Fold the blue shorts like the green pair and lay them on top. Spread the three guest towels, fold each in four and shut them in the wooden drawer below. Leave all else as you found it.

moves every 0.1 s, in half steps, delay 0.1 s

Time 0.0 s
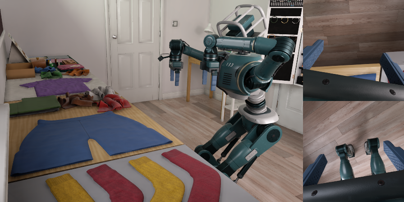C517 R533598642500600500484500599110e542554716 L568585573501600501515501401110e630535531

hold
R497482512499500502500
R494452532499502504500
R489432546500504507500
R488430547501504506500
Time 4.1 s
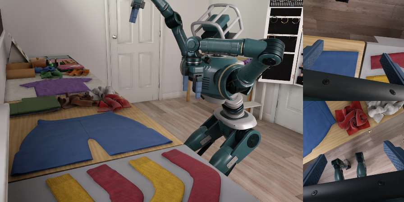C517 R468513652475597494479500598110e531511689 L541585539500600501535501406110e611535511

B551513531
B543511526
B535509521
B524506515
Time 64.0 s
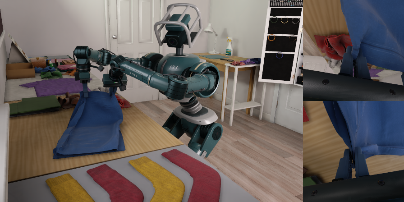C517 R418600577501600500528500404008e428563650 L448599587475581553406493467004e524573520

B508524501
B510527501
B511530500
B512533500
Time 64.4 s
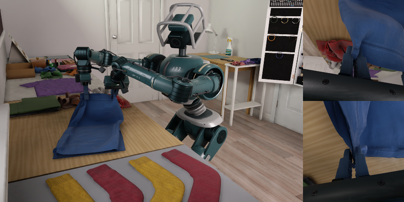C517 R421600567500600500529500404008e431563639 L451599576475581553406493466004e527573509

B512535501
B512535501
B513536500
B513537500
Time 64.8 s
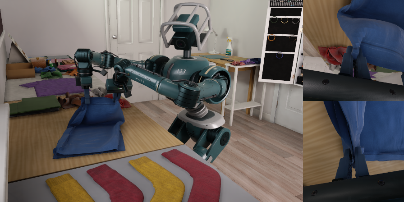C517 R426600551500600500529500404008e436563624 L456599560475581553406493466004e532573494

B513536501
B512535501
B512533500
B511530500
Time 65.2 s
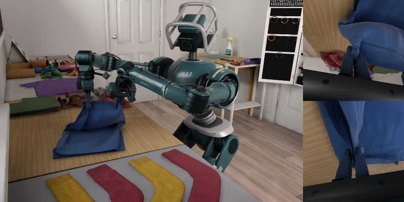C517 R431600535500600500529500404008e441563607 L461599544475581553406493466004e537573478

B510528501
B509525501
B507521500
B506517500
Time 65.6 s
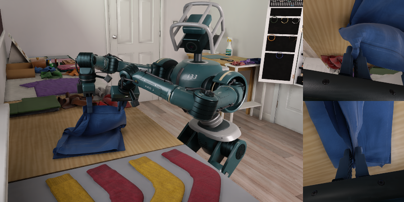C517 R435600522500600500529500404008e445563595 L465599531475581553406493466004e542573465

L502500501 B505512500
B503508500
hold
hold
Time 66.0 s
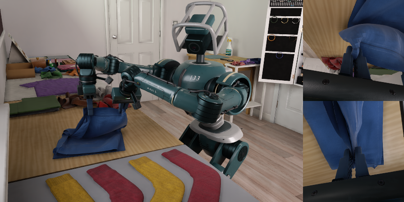C517 R437600516500600500529500404008e447563589 L466599525475581553406493466004e543573459

R499500502
hold
hold
R500500500 L500500500500500500500
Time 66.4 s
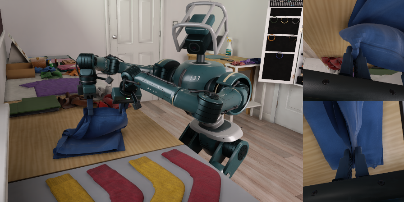C517 R437600516500600500529500404008e447563589 L466599525475581553406493466004e543573459

R501502496502500501500 L502502494502500501500
R503510488506500502500 L508508481504500501500
R505516484508500503500 L510514471507500500500
R507518483508500503500 L511518469507502500500
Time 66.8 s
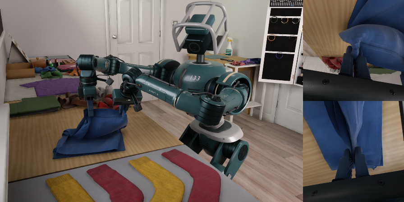C517 R438601514500600503529503404008e447563586 L467600522474580555406493466004e545575458

R504520483508500503500 L511518472507502500500
R504520483508500503500 L511518472509500501500
R504520483507500504500 L509520472509500501500
R504520483508500506500 L509522475507502500500
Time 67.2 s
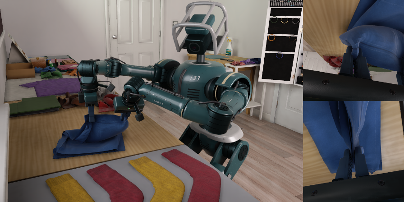C517 R439606510498600509529509405008e450565580 L469604515473576560406493466004e551580454

R504522483509500504500 L511522476507502500500
R504524483508500503500 L511522476507500500500
R503524485508500503500 L510524478507500500500
R503524485508500506500 L509526479506502499500
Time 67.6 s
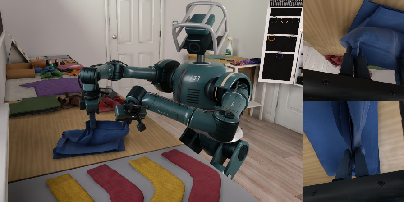C517 R441611507496599515529515405008e453567573 L471609510472572564406494466004e556585452

R503526485508500506500 L509526479506502499500
R504526486508500503500 L509528482506502499500
R503528488508500503500 L509530482506500499500e518512495
R502530487508500506500 L508532481506500499500
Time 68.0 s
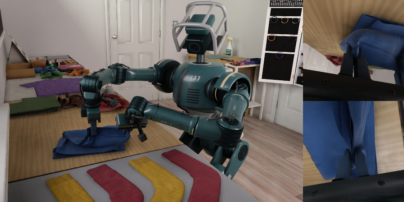C517 R442617503495598520528521406008e458569567 L472615506472568567406495467004e559590451

R503530488508500506500 L509534482506502499500
R503532488508498503500 L508534484506502499500
R503532488508498503500 L507534486
R503534488509500504500 L506536487504500498500
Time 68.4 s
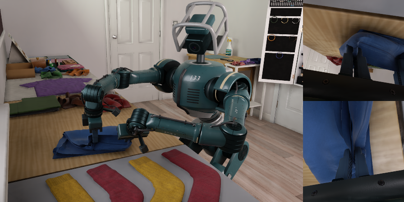C517 R444623500493596526528527408008e463573560 L473622502472565570406496467004e562594451

R502530489 L507532490506500499500
R499516494503500502500 L504518493
hold
hold
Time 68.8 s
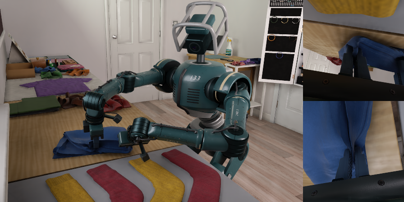C517 R444627498491595530528531409008e469576555 L474627501472563572406496467004e564598451

hold
L500500500500500500500
hold
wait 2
R496506502500500500509 L501504498498500496510
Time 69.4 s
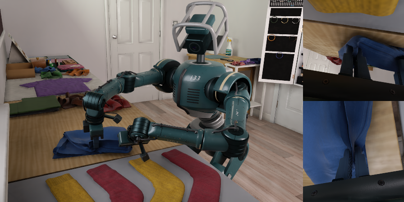C517 R444627498491595530528531409008e469576555 L474626501471563572406495466004e564598451

R496504502500500500510 L503504499498502496514
R497504501500500500505 L503502499
R498500499500500500503 L502500501498500499509
L502500501498500499500
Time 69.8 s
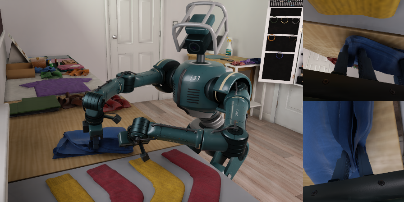C517 R444627498491595530528531409015e469576555 L474627501473564572406496467018e564598451

R501498498499500502509 L502500501498500499510
hold
R501498498500500500504 L503498499500500500506
R499500497498500499500 L504498498
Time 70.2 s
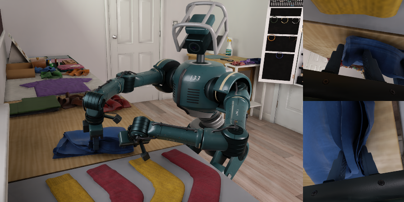C517 R444627498490595529527531409028e469576555 L475627501473565571406497467037e564597451

R502500494496500499500 L503496495
R502500489492500497500 L505488484
R504500483488500497500 L508478474
R506500480486500496500 L510470466
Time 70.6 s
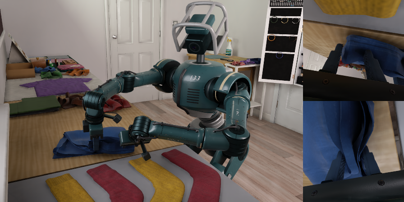C517 R444627497492596526528528408032e468576555 L476626499473565571406497467042e565597450

R507500478488500497500 L511466464
R508500474488500497500 L508466469
R507500476488500497500 L507466478497500498500
R504500479488500497500 L505466489489502495500
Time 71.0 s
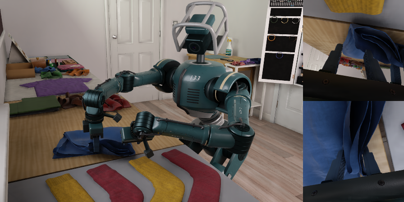C517 R446627492494598517528518406032e468576556 L478618492473565571406497467042e568594449

R506500480491500496500 L503470495481502492500
R507500478491500496500 L502470501477502492500e480458501
R507500478489500498500 L501468503475502491500e479454503
R506498480489500498500 L501468506475500491500e476452503
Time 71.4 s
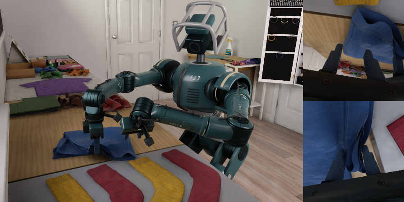C517 R447627487497600509529509405032e469576555 L479611491477574563405497469042e565587449

R506498480492500497500 L500470507475500491500
R506496480492500497500 L501466510475502491500
R507496483489500498500 L500466512475502491500
R503500488489500498500 L500472512476502489500
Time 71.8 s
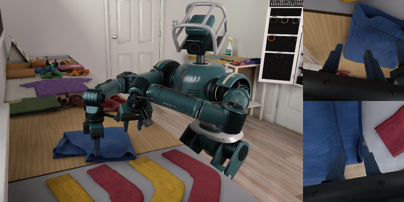C517 R449626483499600502529502404032e470577554 L479604493484586548405499470042e559577450

R501498491492500497500 L500474512478502490500
R502492497494500498500 L501474513477500492500
R501484503 L502476518476500493500
R495470511502500501500 L502478526476502493500
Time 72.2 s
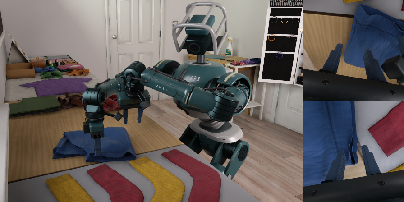C517 R449625481501600496529496404032e467577556 L480598495491594532404501471042e553569454

R494456520 L503480528476500493500
R490440529504500501500e483462522 L502482533477500495500
R489428536 L501482539478500493500
R488422540504500501500 L503482543477500492500
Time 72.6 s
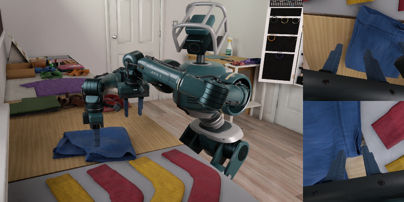C517 R448616485500600498529498404032e464571559 L480594502496599514404500471042e546561460

R488426540 L501484542477500495500e471454541
R492452526 L502490526485500497500e487464527
L502498508
hold
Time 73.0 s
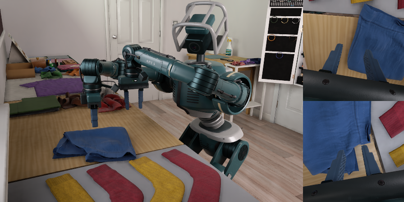C517 R446601493500600499529499404032e461564565 L481591510500600499404500471042e540552467

hold
hold
R500500500 B499496500
B498490500
